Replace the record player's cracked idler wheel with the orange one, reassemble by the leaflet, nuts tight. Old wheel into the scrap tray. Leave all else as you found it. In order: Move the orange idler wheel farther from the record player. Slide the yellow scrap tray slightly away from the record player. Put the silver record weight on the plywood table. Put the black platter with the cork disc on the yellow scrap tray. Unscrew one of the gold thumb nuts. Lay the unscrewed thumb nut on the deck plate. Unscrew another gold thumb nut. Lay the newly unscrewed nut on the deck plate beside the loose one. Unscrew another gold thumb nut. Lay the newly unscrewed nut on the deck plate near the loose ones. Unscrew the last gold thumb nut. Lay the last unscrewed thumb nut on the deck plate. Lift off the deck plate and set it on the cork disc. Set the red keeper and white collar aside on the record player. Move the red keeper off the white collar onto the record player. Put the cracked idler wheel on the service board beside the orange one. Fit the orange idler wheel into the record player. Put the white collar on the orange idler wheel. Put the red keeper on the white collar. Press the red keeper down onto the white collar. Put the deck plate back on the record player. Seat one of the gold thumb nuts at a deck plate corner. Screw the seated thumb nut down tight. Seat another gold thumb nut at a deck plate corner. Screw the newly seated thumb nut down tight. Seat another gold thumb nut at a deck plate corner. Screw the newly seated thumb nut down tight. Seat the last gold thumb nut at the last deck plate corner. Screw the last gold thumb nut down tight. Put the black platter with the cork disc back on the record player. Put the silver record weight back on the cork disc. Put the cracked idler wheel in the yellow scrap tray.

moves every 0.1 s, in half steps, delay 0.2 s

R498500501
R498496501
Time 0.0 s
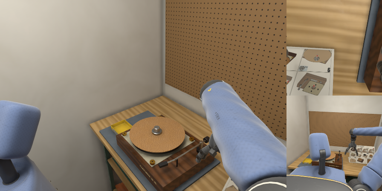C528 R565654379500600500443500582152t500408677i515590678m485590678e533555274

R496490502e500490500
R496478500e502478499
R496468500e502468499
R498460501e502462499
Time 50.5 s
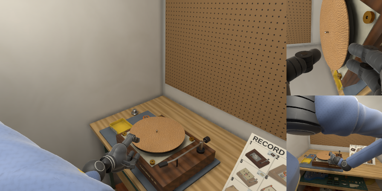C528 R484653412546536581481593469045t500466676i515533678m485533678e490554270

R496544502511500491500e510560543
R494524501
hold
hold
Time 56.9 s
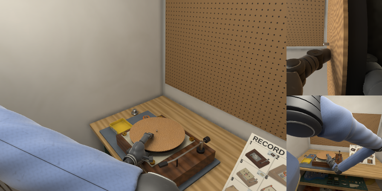C528 R502667444549513586493599489013t500488684i515523691m485523691e498582300

R496494499521500487500t500561462i500478497m500474496e483554515
R494494498520500489500i500467495m500468496e481550504
R495494497520500489500t500555462i500461494m500456493e479550505
R497494498518500488500t500551465i500454493m500450491
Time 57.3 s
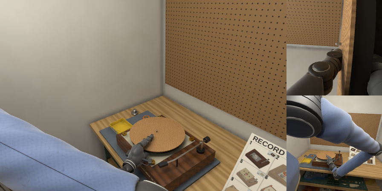C528 R501663443550494587502600505013t500507683i515542692m485542692e495591303

R497492498517500490500t500551464i500448491m500444490e482542505
R498488499517500492500t500550463i500443490m500439488e483538500
R498484499t500551461i500438488m500435486e484534499
R497478501t500551462i500434486m500431484e488522497
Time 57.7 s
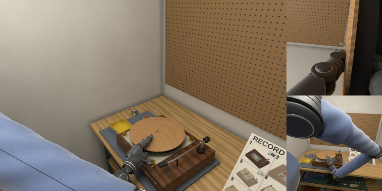C528 R501662443549489586506599510013t500512681i515548691m485548691e493596301

R497472501511500495500t500552460i500431484m500434486e491512492
R497466501507500497500i500427482m500426481e492502483
R497464501504500498500t500554457i500425480m500423478e491498474
R495458504502500497500t500553459i500422478m500421477e494492477
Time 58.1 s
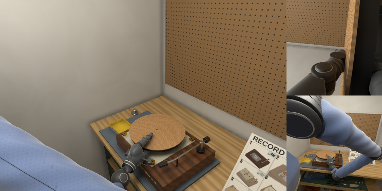C528 R501658442549486586506599512013t500512681i515547691m485547692e491597298

R491454506502500497500t500556454i500421477m500420476
R472462520t500556455
R449478536506498499500t500557453
R430492549
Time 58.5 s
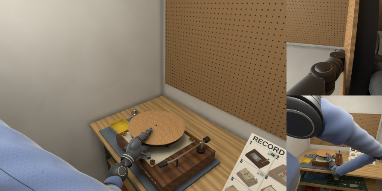C528 R499651443550489586505599510013t500511681i515546692m485546692e490594293

R425494553505498496500t500558451e493554553
R424496555506498495500t500557453e488558553
R424496555t500559449e476570539
R422496554507498497500t500559450e471570539
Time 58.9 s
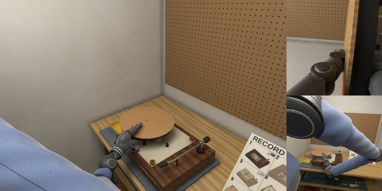C528 R485649454549489587505599509013t500511681i515546692m485546692e489601299

R421496553505496496500t500560448
R422494554
R421496555t500561446e462572545
R422496554507498497500t500560448e456574540
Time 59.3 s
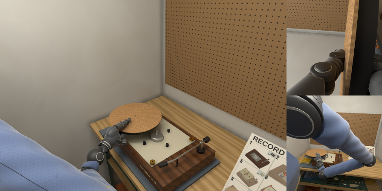C528 R470649465547489587505599510013t500511681i515546692m485546692e485614308

R422496554t500561444
R422496554507498497500t500560446
R424496555505496496500t500561446
R425496553t500560446e467548562
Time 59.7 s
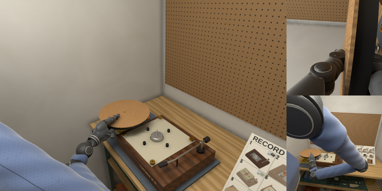C528 R453649477546489588505599510013t500511681i515546692m485546692e477628318

R424496552t500561445e463548565
R432512546t500560446e447556542
R449532536507498497500t500561445e441556516
R469554517t500561446
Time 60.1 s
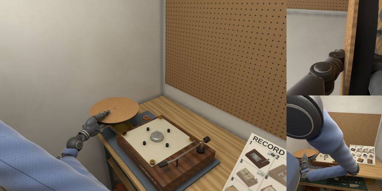C528 R438650488545489589505599510013t500511681i515546692m485546692e469639331

R485562504t500561445
R496566499t500561446
R498566499t500561445
R498560499t500561446
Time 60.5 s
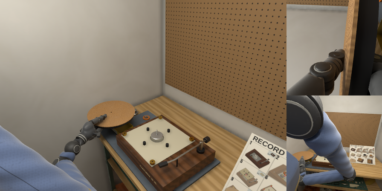C528 R433662492544488589505599511013t500510681i515546692m485545692e459648333

R497556498t500561445e484512509
R496544499t500561446
R497530501504500498500t500561445
R499516502t500561446
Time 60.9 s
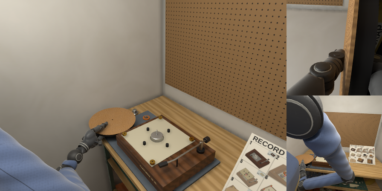C528 R433676492544488589505599511013t500511681i515546692m485546692e455651334

R501512503502500497500t500561445
R501508506501500498500t500561446
R503508507501500498500t500561445
R501510506499500502500t500561446
